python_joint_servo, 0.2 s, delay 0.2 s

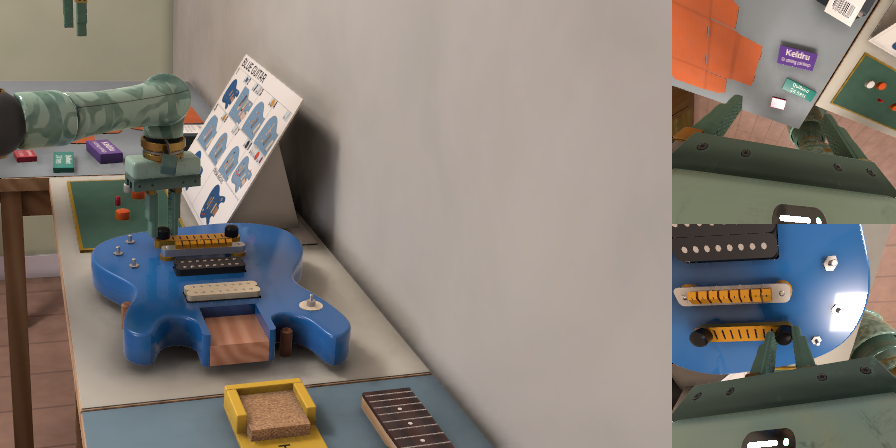R joints 118 81 -106 108 -122 107 81, 445 -443 86, 0 0 -100, -100 -2 0, 23. L joints 146 53 -111 94 162 -129 85, 489 320 293, 0 0 -100, 0 -100 0, 110. Torso joints 237. Base. Camera -8 -1820 627, 46 82 -34, 88 -47 7
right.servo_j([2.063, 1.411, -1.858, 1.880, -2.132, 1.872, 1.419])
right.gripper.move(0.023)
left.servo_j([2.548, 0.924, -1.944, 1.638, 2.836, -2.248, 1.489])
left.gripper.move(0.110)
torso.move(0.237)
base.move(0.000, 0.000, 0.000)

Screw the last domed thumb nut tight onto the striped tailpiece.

right.servo_j([2.029, 1.410, -1.821, 1.876, -2.139, 1.882, 2.414])
right.gripper.move(0.017)
left.servo_j([2.546, 0.925, -1.943, 1.639, 2.834, -2.247, 1.488])
